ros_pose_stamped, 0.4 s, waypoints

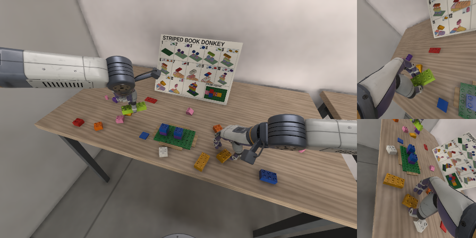R 403 -182 793, 0 0 -100, 82 58 0, 48, tips 15 15 124, 24 78 125, 6 78 125, -10 40 66, -21 39 60. L 578 165 864, 0 1 -100, -92 -38 -1, 26, tips 15 -25 124, 24 -65 126, 6 -66 125, -10 -41 57, -22 -41 51. Base. Head -2 46. Camera 131 -3 1242, 70 -2 -71, -3 -100 0
right_pose: {position: {x: 0.4027, y: -0.1819, z: 0.7926}, orientation: {x: -0.459, y: -0.888, z: 0.002, w: 0.000}}
right_gripper: {position: 0.0477}
right_thumb: {thumb_x: 0.0152, thumb_y: 0.0154, thumb_z: 0.1242}
right_index: {index_x: 0.0238, index_y: 0.0781, index_z: 0.1252}
right_middle: {middle_x: 0.0062, middle_y: 0.0780, middle_z: 0.1251}
right_ring: {ring_x: -0.0096, ring_y: 0.0403, ring_z: 0.0659}
right_little: {little_x: -0.0212, little_y: 0.0388, little_z: 0.0595}
left_pose: {position: {x: 0.5782, y: 0.1652, z: 0.8642}, orientation: {x: -0.831, y: 0.556, z: 0.001, w: 0.006}}
left_gripper: {position: 0.0256}
left_thumb: {thumb_x: 0.0146, thumb_y: -0.0253, thumb_z: 0.1241}
left_index: {index_x: 0.0242, index_y: -0.0654, index_z: 0.1255}
left_middle: {middle_x: 0.0060, middle_y: -0.0664, middle_z: 0.1248}
left_ring: {ring_x: -0.0097, ring_y: -0.0415, ring_z: 0.0566}
left_little: {little_x: -0.0218, little_y: -0.0415, little_z: 0.0511}
base: {forward: 0.0000, left: 0.0000, turn_left: 0.000}
head: {pan: -0.034, tilt: 0.796}

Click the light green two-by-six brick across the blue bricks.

right_pose: {position: {x: 0.4027, y: -0.1819, z: 0.7924}, orientation: {x: -0.459, y: -0.888, z: 0.002, w: 0.000}}
right_gripper: {position: 0.0480}
right_thumb: {thumb_x: 0.0154, thumb_y: 0.0155, thumb_z: 0.1242}
right_index: {index_x: 0.0239, index_y: 0.0782, index_z: 0.1252}
right_middle: {middle_x: 0.0063, middle_y: 0.0781, middle_z: 0.1251}
right_ring: {ring_x: -0.0097, ring_y: 0.0403, ring_z: 0.0661}
right_little: {little_x: -0.0210, little_y: 0.0388, little_z: 0.0595}
left_pose: {position: {x: 0.5337, y: 0.0586, z: 0.8652}, orientation: {x: -0.673, y: 0.740, z: -0.002, w: 0.000}}
left_gripper: {position: 0.0112}
left_thumb: {thumb_x: 0.0187, thumb_y: -0.0559, thumb_z: 0.1131}
left_index: {index_x: 0.0219, index_y: -0.0487, index_z: 0.1203}
left_middle: {middle_x: 0.0054, middle_y: -0.0525, middle_z: 0.1189}
left_ring: {ring_x: -0.0107, ring_y: -0.0425, ring_z: 0.0556}
left_little: {little_x: -0.0216, little_y: -0.0416, little_z: 0.0507}
base: {forward: 0.0000, left: -0.0002, turn_left: 0.000}
